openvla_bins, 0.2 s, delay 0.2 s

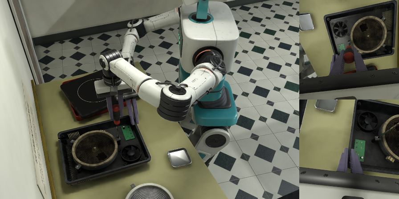R -68 100 1341, 16 96 24, -94 22 -25, 8. L -132 57 1173, -1 74 67, -96 19 -22, 27. Base. Camera 1035, 0 -74 -68

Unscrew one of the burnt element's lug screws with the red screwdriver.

128 128 128 128 128 128 11 127 123 124 128 147 146 0 128 128 128
